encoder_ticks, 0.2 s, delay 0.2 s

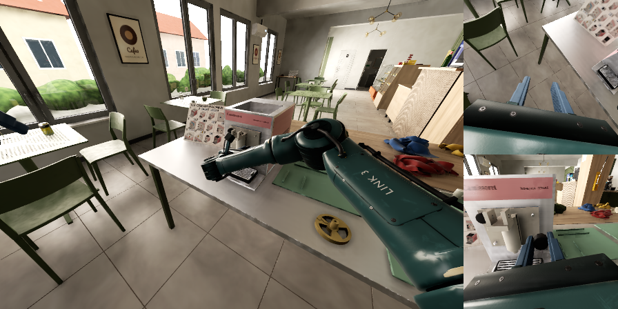R joints 99 8 -125 73 -147 101 109, 653 -198 226, 65 -75 -10, -72 -66 21, 27. L joints 148 67 -119 100 -85 76 30, 510 381 412, 64 0 -77, 0 -100 0, 43. Torso joints 373. Base. Camera 118 -18 526, 85 -18 -50, -20 -98 0
3175,2138,623,2882,380,3199,3290,27,3726,2815,691,3181,1076,2917,2385,43,373,0,0,2048

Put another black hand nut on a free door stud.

3173,2129,579,2788,326,3109,3235,0,3726,2815,691,3182,1076,2917,2385,43,374,0,0,2048
